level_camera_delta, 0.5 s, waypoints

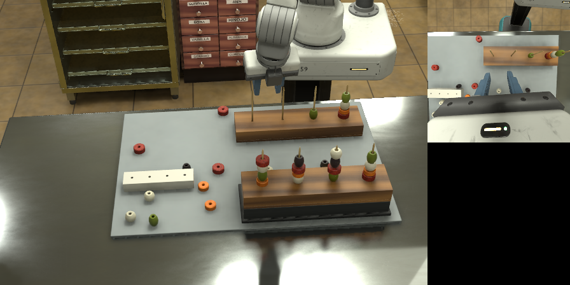R 86 837 1147, -4 93 37, 99 0 12, 37. Camera 1930, -3 65 76, 100 4 0

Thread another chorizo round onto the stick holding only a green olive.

R388635430500491500500
